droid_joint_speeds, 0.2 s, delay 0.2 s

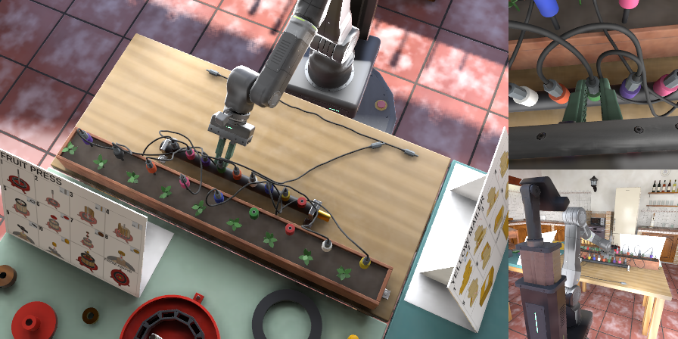R joints 12 17 96 14 22 -19, 579 -156 83, 72 -6 -70, -8 -100 0, 14. Torso joints 216. Base. Camera 1107 190 1519, -34 -16 -92, -36 93 -3

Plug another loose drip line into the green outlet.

[0.00, 0.00, 0.00, 0.00, 0.00, 0.00, 0.78, 0.000, 0.000, 0.000, 0.00]
